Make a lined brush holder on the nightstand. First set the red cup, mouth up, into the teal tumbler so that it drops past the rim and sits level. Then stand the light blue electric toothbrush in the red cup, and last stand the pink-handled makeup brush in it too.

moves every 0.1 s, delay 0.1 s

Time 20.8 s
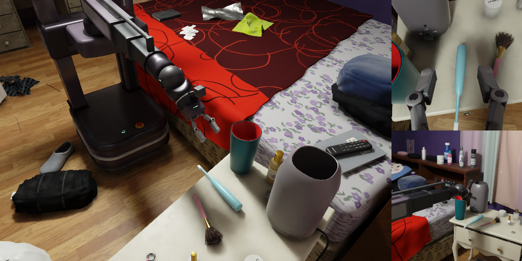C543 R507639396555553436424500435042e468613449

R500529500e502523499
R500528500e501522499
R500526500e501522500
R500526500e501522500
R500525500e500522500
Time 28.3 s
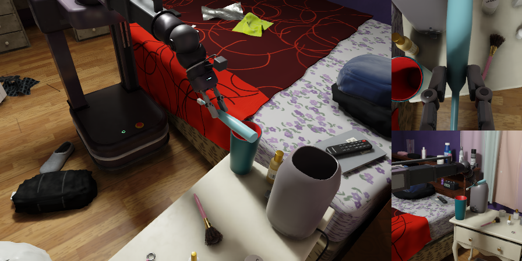C543 R513612392544572447429493430021e478577440

R506498504484477517500
R507498504483474519500
R507498505482473520500
R507499505482473520500
R507499505482473520500
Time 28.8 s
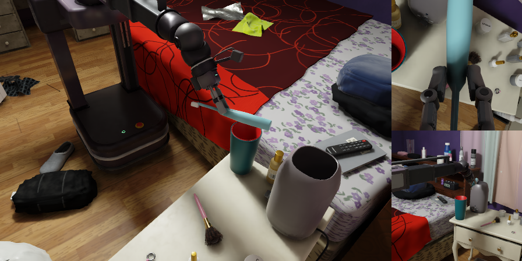C543 R516612394544571446477451416021e481577442

R507499504482474519500
R508498505482474519500
R508498505482473520500
R508498505482473520500
R509499506482473520500
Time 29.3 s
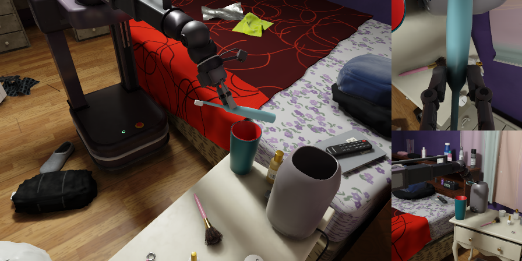C543 R520611397545570445537429440021e485577445

R509499506482474520500
R509498506482474519500
R510498506482474519500
R511498507482473520500
R511499507481474520500
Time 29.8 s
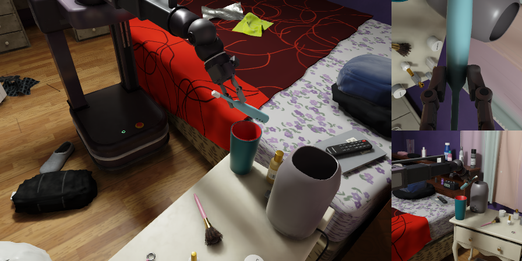C543 R526611400546569444580441493021e489577448

R511498507481474520500
R512498508482474520500
R513498509482474520500
R514499509482474520500
R513499509483476518500
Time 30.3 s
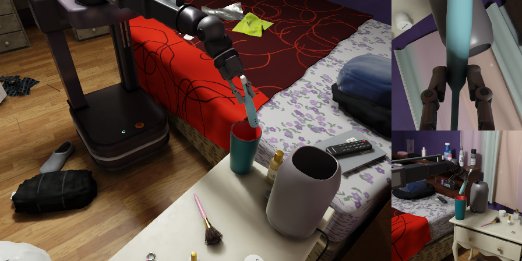C543 R533610405548568444585481549021e494577452

R512499508485478516500
R510499507488483512500
R509499505491488508500
R505499503495493505500
hold
